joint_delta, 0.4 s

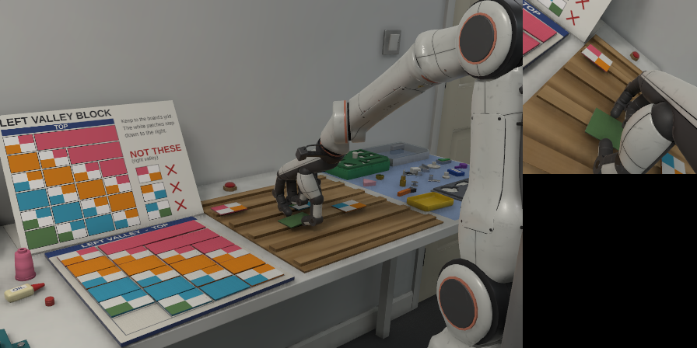R joints 17 1 121 12 28 -36, 585 -106 14, -2 -1 -100, 100 -5 -2, 25, tips 23 33 156, 24 98 156, 9 62 96, -14 57 87, -30 57 78. Torso joints 316. Base. Camera -243 666 479, 75 -60 -30, -62 -78 2

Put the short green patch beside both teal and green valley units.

R452445516421526597486t501503499i501497499m500501496r499503495l499502496 B500500500
